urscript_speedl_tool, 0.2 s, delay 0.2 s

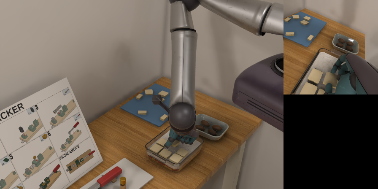R 128 878 1045, -31 94 12, 62 10 78, 15, tips 17 25 106, 17 67 108, 6 43 69, -10 41 61, -22 40 55. Camera 935, 2 55 83, 100 -3 0

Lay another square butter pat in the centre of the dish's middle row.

speedl(in_tool([-0.014, 0.004, 0.044, 0.00, 0.00, 0.00]), a=5)
rq_move(222)
set_thumb([0.000, 0.000, 0.000])
set_index([0.000, 0.000, 0.000])
set_middle([0.000, 0.000, 0.000])
set_ring([0.000, 0.000, 0.000])
set_little([0.000, 0.000, 0.000])
